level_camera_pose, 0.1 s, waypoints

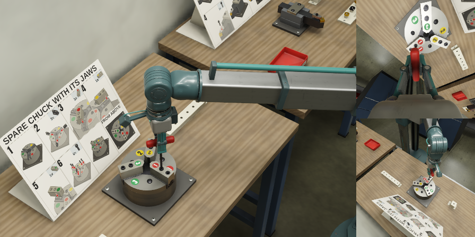R -56 1158 1020, 0 100 0, -26 0 96, 14. Base. Camera 1390, 0 72 70, 100 1 0
R486790505500600500474500596014 B500500500

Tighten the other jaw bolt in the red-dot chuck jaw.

R486788505500600500414500552000
